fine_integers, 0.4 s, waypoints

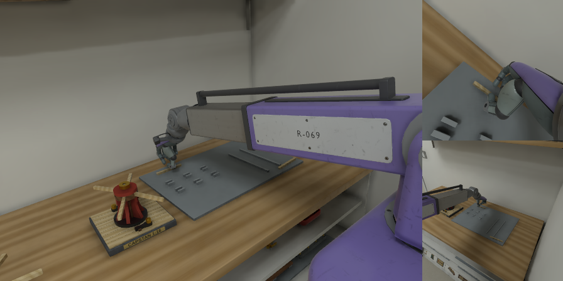R 849 10 27, 0 -1 -100, 100 0 0, 5, tips 17 31 104, 18 65 105, 6 36 86, -9 32 78, -18 33 70. Base. Camera -27 439 498, 76 -54 -37, -60 -79 -7
84918,992,2665,22155,22250,-87,456,1720,3076,10375,1813,6456,10480,634,3608,8642,-865,3165,7788,-1842,3273,6958,0,0,0

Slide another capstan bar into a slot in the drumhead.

84886,1117,1802,22211,22218,-39,416,1760,3129,10442,1808,6463,10475,628,3613,8655,-907,3112,7717,-1821,3291,7001,9,-12,0
